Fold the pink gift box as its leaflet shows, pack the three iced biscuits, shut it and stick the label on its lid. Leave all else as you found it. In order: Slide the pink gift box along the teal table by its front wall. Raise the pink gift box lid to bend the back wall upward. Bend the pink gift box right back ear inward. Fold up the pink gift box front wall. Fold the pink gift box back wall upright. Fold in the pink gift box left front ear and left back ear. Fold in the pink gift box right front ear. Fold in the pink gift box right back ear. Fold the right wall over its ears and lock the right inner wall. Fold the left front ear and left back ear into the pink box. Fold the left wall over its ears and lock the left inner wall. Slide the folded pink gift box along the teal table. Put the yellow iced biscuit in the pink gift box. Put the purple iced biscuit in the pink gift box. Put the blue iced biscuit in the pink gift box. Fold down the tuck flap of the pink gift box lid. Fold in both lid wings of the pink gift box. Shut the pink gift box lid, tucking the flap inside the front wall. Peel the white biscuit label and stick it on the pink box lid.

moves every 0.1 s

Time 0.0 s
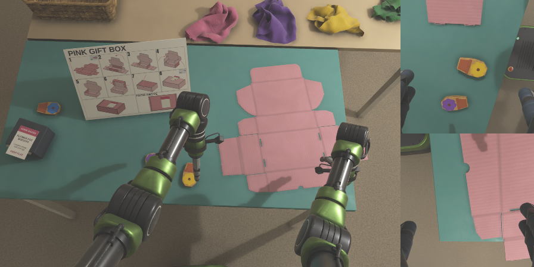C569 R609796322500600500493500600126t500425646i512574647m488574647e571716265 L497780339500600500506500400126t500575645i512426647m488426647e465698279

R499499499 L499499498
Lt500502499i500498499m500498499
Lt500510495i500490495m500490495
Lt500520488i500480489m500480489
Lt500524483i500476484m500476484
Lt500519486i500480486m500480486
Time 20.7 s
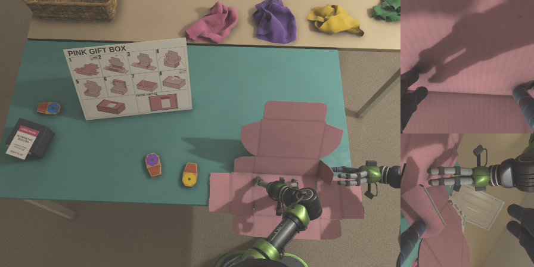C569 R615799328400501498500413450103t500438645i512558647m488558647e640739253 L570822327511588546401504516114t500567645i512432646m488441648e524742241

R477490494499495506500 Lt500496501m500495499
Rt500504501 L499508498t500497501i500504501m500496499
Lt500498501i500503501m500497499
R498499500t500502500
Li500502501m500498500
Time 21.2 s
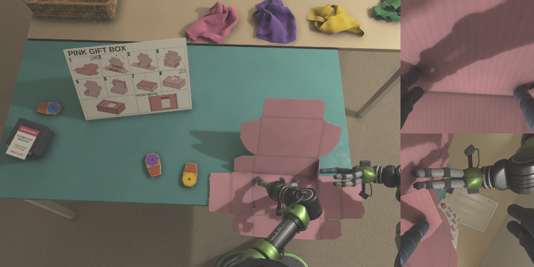C569 R611797327400497494506413450099t500442646i512558647m488558647e639739252 L570822327511588546401504516117t500568645i512433646m488436647e524742241

Lt500498501
hold
Rt500499500
R500501485496501502500t500505500i500495500m500495500 L499508498498499500500
R503504454487504508500t500504500 L499508499494499501500
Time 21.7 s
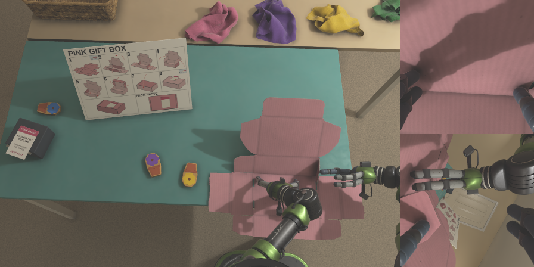C569 R611796324400495495507412452095t500444646i512556647m488556647e639739252 L570822327511588545401504516118t500568645i512433646m488435647e525742241

R505508425478507512500t500504500i500495500m500495500 L499509499491499503500i500501501
R506509411473509514500i500498500m500498500 L499509500489499504500
R505511411471509514500t500513500i500490501m500490501 L499509499488499505500
R504514415471509514500t500524498i500481500m500481500 L499510499488499505500
R502520421471510514500t500503500i500496500m500496500 L499510499488499506500t500499500
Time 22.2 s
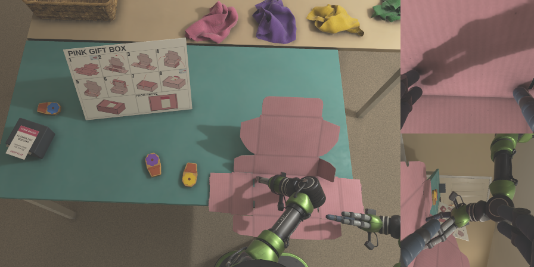C569 R614801289404478514520403488064t500461645i512542647m488542647e629742230 L570822327507595531401503516117t500568645i512433646m488435647e529741246

R500528428472511513500t500491500i500505500m500505500 L499510499488499506500
R496537444474512511500i500510500m500510500 L499510498490499506500
R492545468475512508500
R490546496477512506500 L499510497497499504500
R489538521478512504500 L499510496499499504500
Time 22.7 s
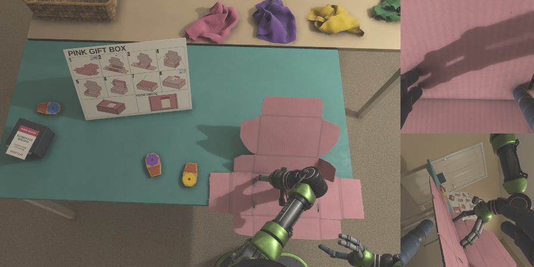C569 R612817273413475541535408518085t500448646i512550647m488550647e626742230 L570822328505598521401502515117t500568645i512432646m488435647e532740251

R490523533480511505500
R491506533481509508500
R495491525483508511500
R499481515484507513500
R502475509484507514500
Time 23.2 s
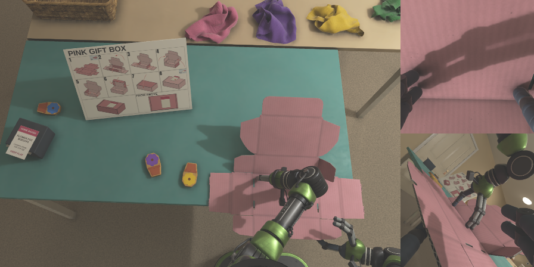C569 R609817285422477558551422536087t500447646i512551647m488551647e630742231 L570822328505598520401502515117t500568645i512433646m488435647e533740251

R503472510482506514500
R504471516481505514500t500502500
R504473524480505513500t500504501
R504478531479506512500t500506501
R505485537479506510500t500507501
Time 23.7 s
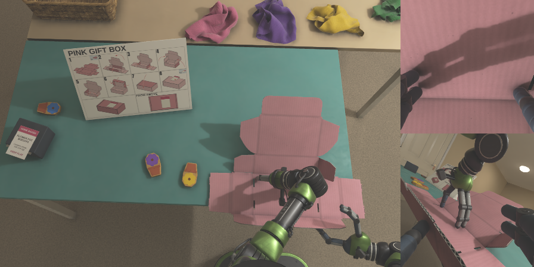C569 R611807293431484570566445552090t500444645i512551647m488551647e622741224 L570822328505598520401502515117t500568645i512433645m488435647e532740251

R504492540478505508500t500508501
R504499541478505505500t500509501
R503506540479506501500
R502511535480506498500t500509501
R502513530483504496500t500509500
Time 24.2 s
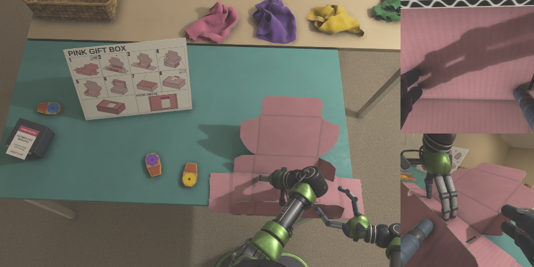C569 R612809309436505577571466561086t500448646i512551647m488551647e625741224 L570822328505598521401502515117t500568645i512432646m488435647e533740251

R501513523487502495500
R501510516491500496500
R501505509494499497500
R501499501496498498500
R500490491497498498500
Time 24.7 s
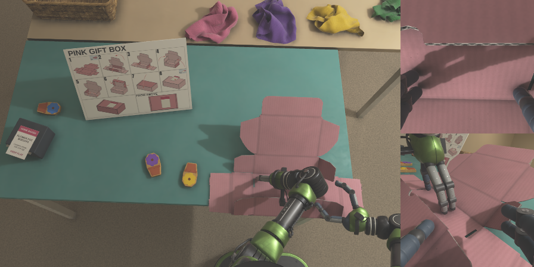C569 R612811312435517574569473567084t500450645i512551647m488551647e627742226 L570822328505598521401502514117t500568645i512432646m488435647e533740251

R500483480498496498500t500505501
R499480469499494498500
R499483463500493499500t500502501
R499489460500493499500t500500501
R500489469497494498500t500499500
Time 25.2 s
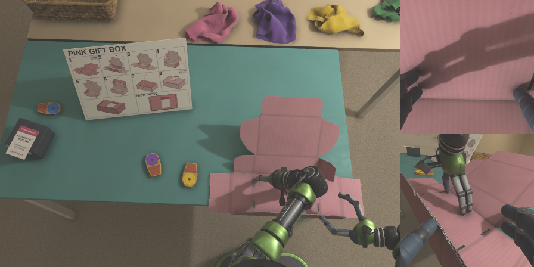C569 R612804298429520567562473574081t500453646i512551647m488551647e620740218 L570822328505598520401502514117t500568645i512432645m488435647e533740251

R501484487493496498500t500498500
R505483510489499497500t500497500
R511493529487502497500t500497500
R518506541487504497500
R521519544486504497500t500498499
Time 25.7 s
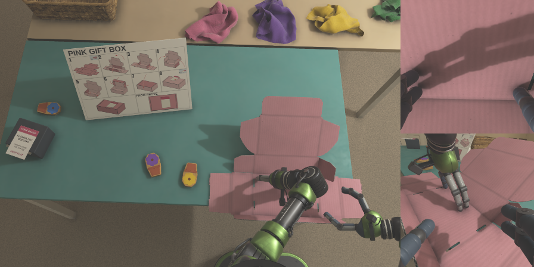C569 R616802306431534563562483577084t500449646i512551647m488551647e621740218 L570822328505598521401502514117t500568645i512432645m488435647e533740251

R519521538488503498500
R512514523
R505506509497501499500
hold
hold
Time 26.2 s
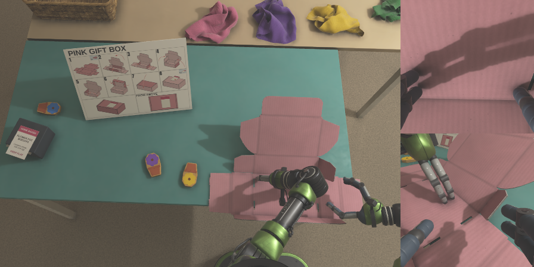C569 R620806313432541562563489577086t500448645i512551647m488551647e628742228 L570822328505598520401502514117t500568645i512432645m488435647e533740251

hold
R503508514495501499500
R506516527490501499500
R503521538485501499500
R497521539483501499500
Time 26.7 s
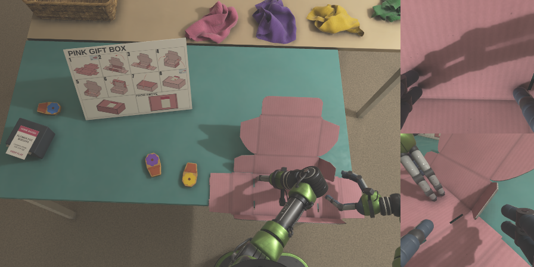C569 R621812322433548557564497577086t500448645i512551647m488551647e633742236 L570822328505598520401502514117t500568645i512432645m488435647e533740251

R486517537483501501500
R477513533484501502500
R469510529485499503500
R464508526487496502500
R463504518490494501500
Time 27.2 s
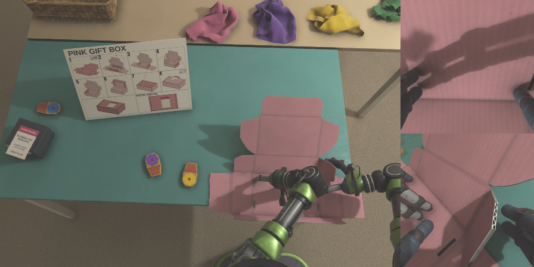C569 R609817335431558544562516576086t500448645i512551647m488551647e638739255 L570822328505598520401502514117t500568645i512432645m488435647e533740251

R464501509494494500500
R475498501497496499500
R487496498
R497496493503497500500
R501496488507494500500
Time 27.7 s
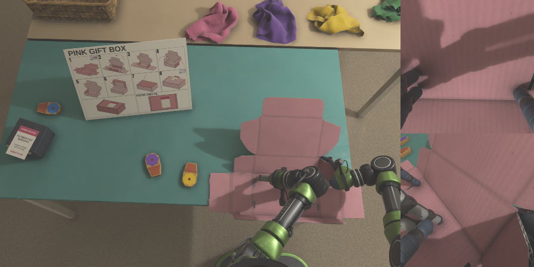C569 R601816335429560538558518580086t500448645i512552647m488551647e636738259 L570822328505598520401502514117t500568645i512432645m488435647e533740251

R503498483512491500500
R504499479515489500500i500498500
R505502479518488500500i500497500
R504504479519488500500
R504506482519489500500i500496500
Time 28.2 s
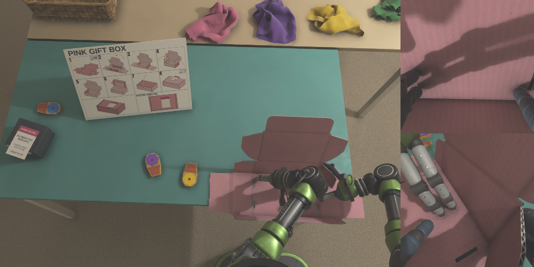C569 R603817327423550539544497590087t500448645i512553647m488551647e636739253 L570822328505598520401502514117t500568645i512432645m488435647e533740251

R503508484518490500500
R503509487516491500500i500495500
R502509490513493499500
R502507494509495499500i500494500
hold
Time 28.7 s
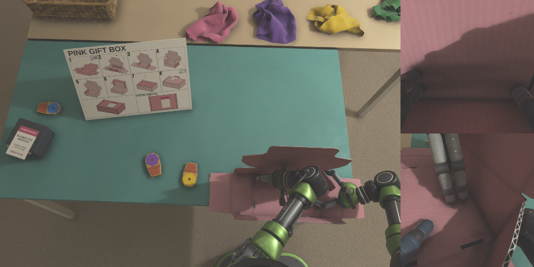C569 R604820323418542540534478592087t500448645i512553646m488552647e636740251 L570822328505598520401502514117t500568645i512432645m488435647e533740251

Ri500493500
Rm500498499
Ri500493500
Ri500493500
R500500499499501500500m500499500
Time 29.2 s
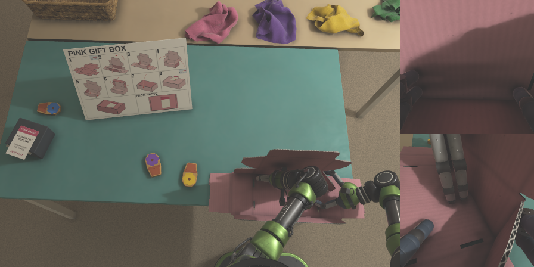C569 R604820323418542540533477592086t500448645i512552646m488551646e636740252 L570822328505598520401502514117t500568645i512432645m488435647e533740251

Ri500493501
R500502498i500493501
R500503499
R500505499m500499501
R500505499i500493501
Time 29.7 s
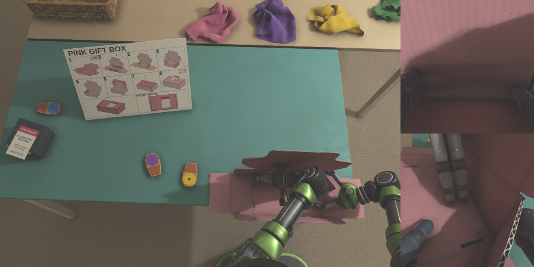C569 R604820323418542540533478592086t500448645i512551646m488551647e636739252 L570822328505598520401502514117t500568645i512432645m488435647e533740251

Ri500493501m500498501
hold
Rm500498500
hold
hold
R500505499i500493500 L503496481490491492500t500501500i500501501m500498499
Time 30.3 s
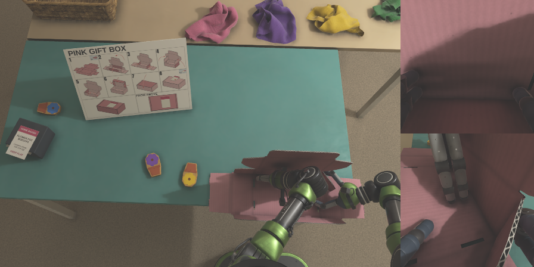C569 R604820323418541539534479592085t500448645i512551647m488551647e637739253 L570822327505598520401502514118t500568645i512433646m488435647e533740251

L504483468480483481500t500512497i500489498m500487496
R500506499t500500501 L492471464476476472500t500525489i500473489m500471488
R500505498t500500501i500493500 L475466471478474470500t500530484i500468484m500466483
R499504498 L456469479482474471500t500524485i500475485m500475485
L445476484484474474500
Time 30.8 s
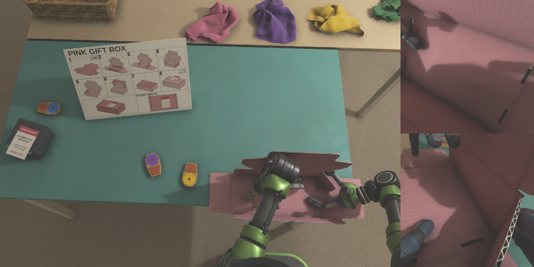C569 R604820323418541539534480592085t500449646i512550647m488551647e637739253 L563811315540592499411538475126t500601629i512400631m488400631e523742243

L435486484485471476500
Ri500494500m500499499 L431494483484468478500i500499498
Rt500499500 L434502486485463478500
L442507492487460478500
Rm500499500 L452511503489458478500
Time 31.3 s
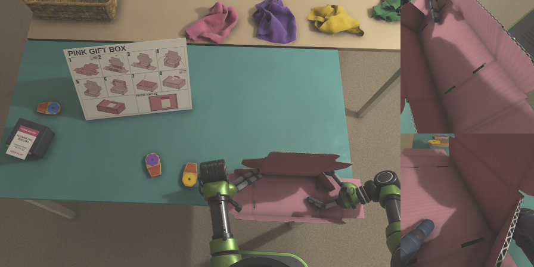C569 R604820323418541539533480592085t500449646i512550647m488551646e637739253 L536809310568573510454553429126t500603627i512400630m488398629e520742234

R500505499 L461513511489459479500
L472512514484464480500
L483512511478469479500
Ri500495500 L492511500477472478500
L499511489480474480500
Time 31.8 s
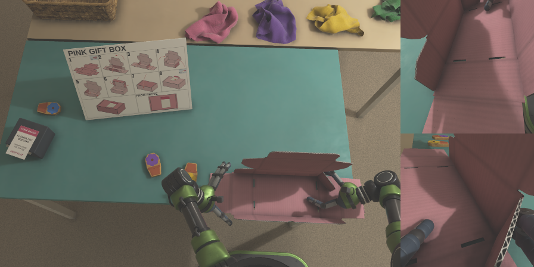C569 R604820323418541539533480592085t500448646i512550647m488551646e637739254 L527814314578555531512535407126t500603627i512400630m488398629e517742243

Rm500498501 L508509487485483485500
Rt500499500 L515507494490494491500
L517504506494502494500
L515502515496505496500
L515501518496506496500
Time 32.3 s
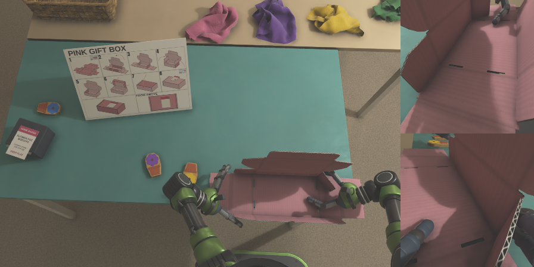C569 R604820323418541539534480592085t500448645i512550646m488551647e637739254 L532816315582549529522520405126t500604627i512400630m488398629e515741247

Rt500498500 L516500516496506496500
L514500509497504497500t500499500
Rm500499500 L508499504498502498500
R499504498i500496501
hold
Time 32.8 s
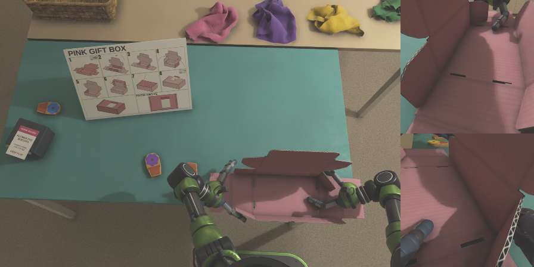C569 R604820323418541539534480592085t500448645i512551647m488551647e637739253 L536816318585546523518516403126t500601628i512400630m488398629e512740256

hold
Ri500495500 Lt500502498
hold
R500505499 L501500499
Rm500499499 L501501500t500503497
hold
Lt500504496
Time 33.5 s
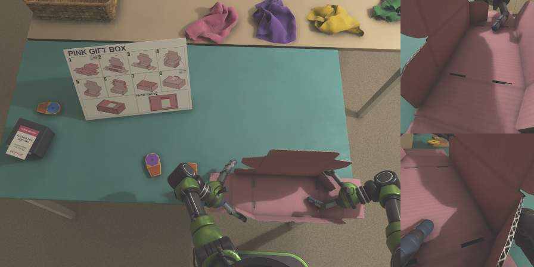C569 R604820323418541539534480592086t500448645i512551647m488551646e637739254 L537817318585546523518515403126t500601628i512400630m488398629e512739256

Ri500495500
Lt500505495
hold
Rm500498501 L500499499501501500500t500501500i500510506m500510506
L500500498503502501500t500501500i500513508m500513508
L499500496504503501500i500513508m500512507
L498500496t500500499i500511507m500511507
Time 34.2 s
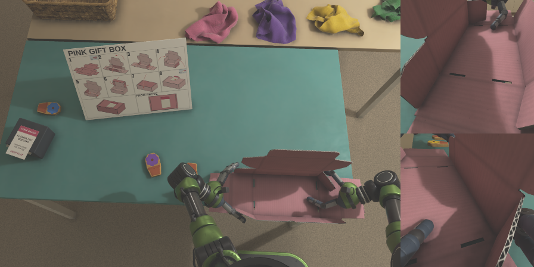C569 R604820323418541539534480592085t500448645i512551647m488551647e637739254 L536817318586546523516518403126t500603628i512411637m488409636e512740255

L498500496503502500500t500500499i500512508m500512508
L498500496503503500500i500511507m500512508
L499501496503505499500i500497498m500512507
Rm500499500 L499501496502505499500m500512505
L500501497502505499500m500512503
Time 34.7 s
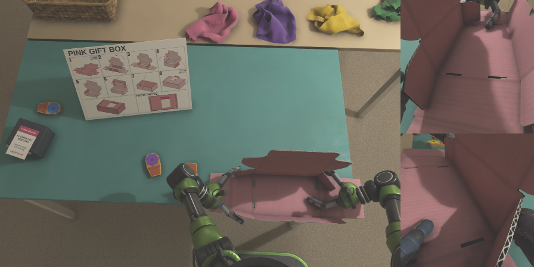C569 R604820323418541539534480592085t500448645i512550647m488551647e637739254 L536817316587545520511522403126t500600629i512416641m488424645e512739256

L501501496502504499500t500491507i500512506m500507503
L502501496t500480512i500524510m500515504
L503500497501503498500t500471516i500532511m500523506
R499504498 L503500498t500475512i500525507
Ri500496500 L502500499500502499500t500471509i500528504m500524501
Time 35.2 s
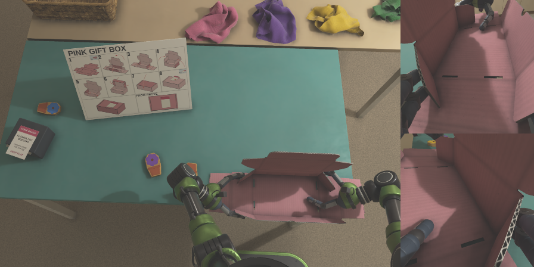C569 R604820323418541539534480592085t500448645i512550647m488551647e637739253 L536817315589543517507524403116t500576643i512439649m488447651e512739257

L501500500t500467508i500531498m500526495
Lt500471506i500526496m500521494
Lt500478504i500523494m500518493
Lt500480495i500519494m500513495
R500505499i500497500 Lt500489495i500510497m500506498
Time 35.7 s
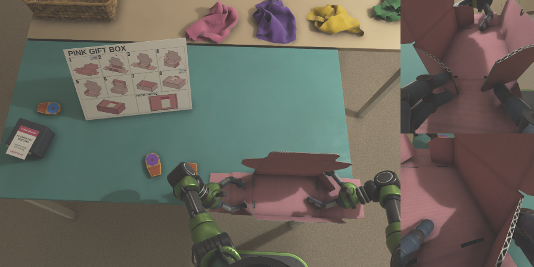C569 R604820323418541539534480592085t500448645i512550647m488551647e637739253 L536817315589542516507523403050t500541650i512472646m488477644e511739258

L502500499499501499500t500499496i500501500m500498501
L509501500496502497500t500510499i500494501m500492502
L516502501494504495500t500515500i500490502m500489502
L526502501497505496500t500513500i500491501m500491501
Rt500497501 L531501500501505498500t500497499i500488501m500486501
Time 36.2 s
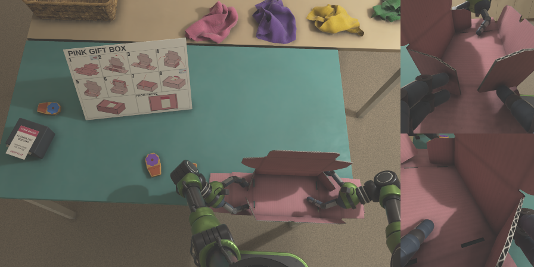C569 R604820323418541539534480592085t500448645i512551646m488551647e637739254 L540818315591539511504519402063t500548647i512468646m488470646e510737264

L537501498503504500500t500492499
Rm500499499 L539500497503502500500t500493499i500492500m500490500
R499504498t500498500 L538500498t500499499i500494500m500494500
Rt500499500m500498500 L535500497t500503500i500496500m500496500
Rt500505500i500494501m500495501 L528500498t500504500i500496500m500497500
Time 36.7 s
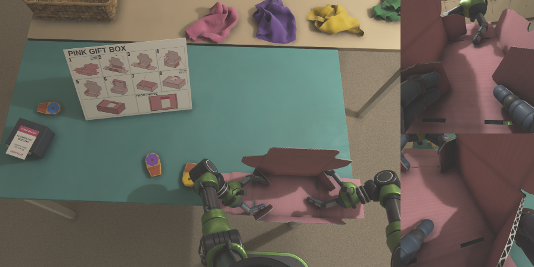C569 R604820323418542538533480592086t500448646i512551646m488551646e637739254 L556818315592539509500522402068t500542645i512458646m488457647e516739261

Rt500510500i500490501m500491501 L521499498
Lt500503500m500498500
R500505499t500508500i500491500m500492500 L501500499
Rt500502500i500495500m500495500 L483499501
Rt500499500i500496500m500497500 L466498502i500498500m500499500
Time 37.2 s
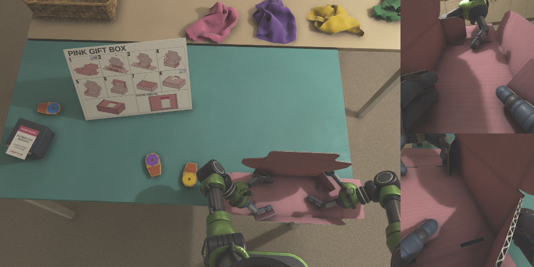C569 R604820323418541539534480592079t500454646i512550647m488549647e637739253 L560818314592539509500522402073t500545645i512456646m488455647e517739260

Rt500497500i500498500m500498500 L452496502
Rt500496500m500499500 L449495501499499500500
Rt500496500i500499500 L463496501
Rt500495500m500499500 L481497500t500501500
L495499499t500502500i500499500m500499500
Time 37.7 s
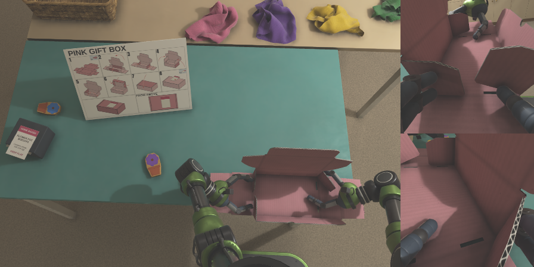C569 R604820323418541539533480592081t500453646i512551647m488550647e637739253 L543817315592538510502521402075t500546645i512454646m488455647e512738263

Ri500498500m500499500
Rt500494500m500499500
Ri500498500m500499500 Lm500499500
Rm500499500 L500499499t500497500i500503500m500503500
L496492499504495500500t500489500i500512500m500511500
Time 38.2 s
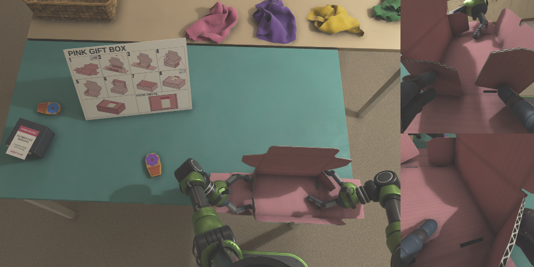C569 R604820323418541539533480592081t500453646i512552647m488551646e637739253 L543817315592538510502521402077t500547645i512454646m488454647e512738263

Ri500498500 L492483498510488500500t500488500i500513500m500512500
Rm500499500 L492470494514482498500t500488500i500512500m500512500
L497459489514479496500t500488500i500512500m500512500
L510457486510482492500t500488500i500512500m500512500
L523463485506487487500t500496500i500502500m500503500
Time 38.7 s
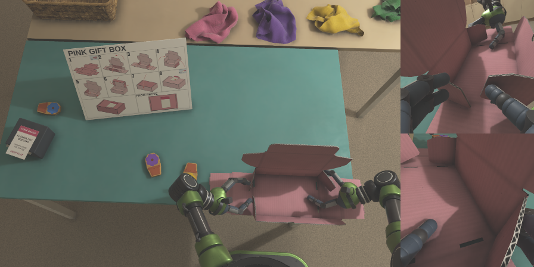C569 R604820323418541539533480592082t500453646i512553647m488551646e637739254 L541805313588532536524536410041t500529646i512472646m488472647e519742239

L535478488502495485500t500484495i500512497m500512497
R499505499 L541493491499501486500t500473489i500521493m500521493
L535505495499502490500t500470486i500525492m500525491
L522512497t500508504i500496503m500496503
L510513501500498498500m500487505
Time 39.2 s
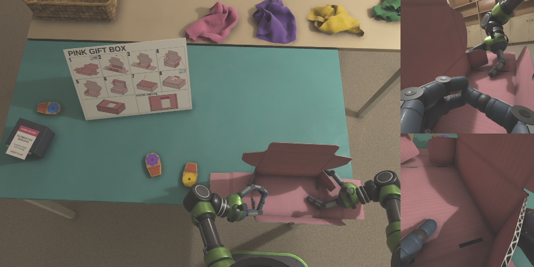C569 R604820323418541539533480592083t500452646i512553647m488551646e637739254 L555801310590517539533531411000t500503636i512492641m488492641e521742233

L504510504t500520509
L502506509
L502504513i500498500
L501504516
L501505517500499500500
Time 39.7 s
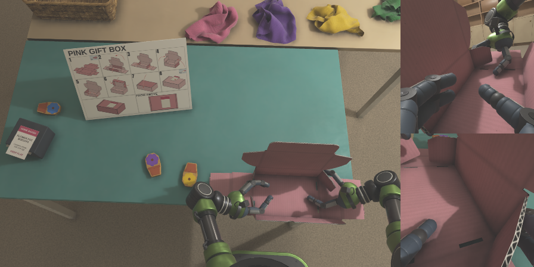C569 R604820323418541539533480592083t500452646i512553647m488551646e637739254 L557804314590517541534531411028t500523645i512478647m488478646e520742238

L501506514498499499500
L501507511495498497500
L501507506493498496500
L500507503493498496500
L501506500494498496500
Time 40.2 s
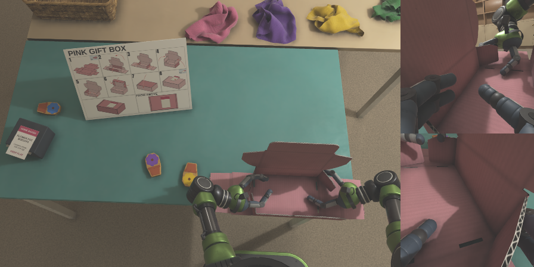C569 R604820323418541539533480592083t500452646i512553647m488551646e637739254 L557806319590517541537523410028t500523645i512478646m488478646e518741245

L501505499495497497500
hold
L501503497
Lt500501501
Lm500501501
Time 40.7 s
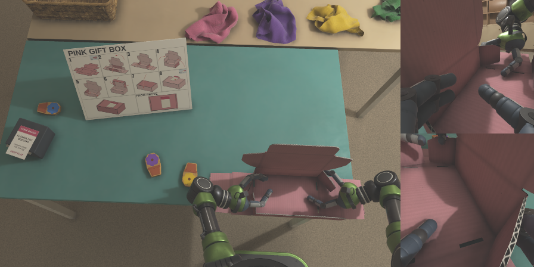C569 R604820323418541539534480592082t500452646i512552647m488551646e637739254 L557807320589518542539518410028t500523645i512478646m488477646e518741246

L501503498
Lt500501500
L502504498500499498500
L503505498
L506506498501497498500
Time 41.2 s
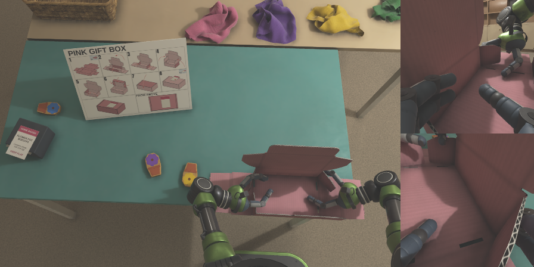C569 R604820323418541539534480592082t500452646i512552647m488551646e637739254 L557807320589518543540518410029t500523646i512478646m488478647e518741245

L508506498501495498500
L510506497501494497500t500501499
L510506497501494497500
Ri500499500 L509506498502495498500m500500499
hold
